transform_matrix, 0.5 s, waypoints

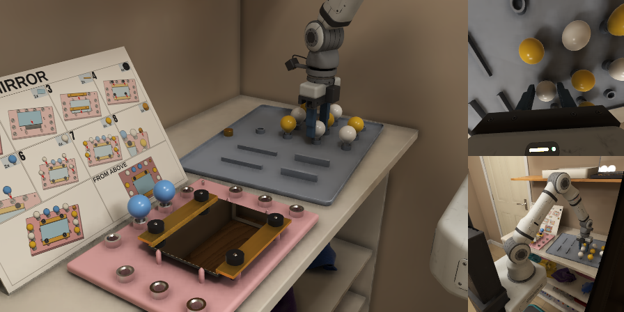R 536 -185 41, 0 0 -100, -9 -100 0, 45. Base. Camera 59 841 475, 52 -74 -41, -82 -58 0
matrix: 0.996 -0.090 -0.002 0.536 -0.090 -0.996 -0.001 -0.185 -0.002 0.001 -1.000 0.041; gripper: 0.045
base: 0.000 0.000 0.000

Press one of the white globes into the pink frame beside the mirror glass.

matrix: 0.996 -0.090 -0.001 0.536 -0.090 -0.996 -0.001 -0.185 -0.001 0.001 -1.000 0.051; gripper: 0.001
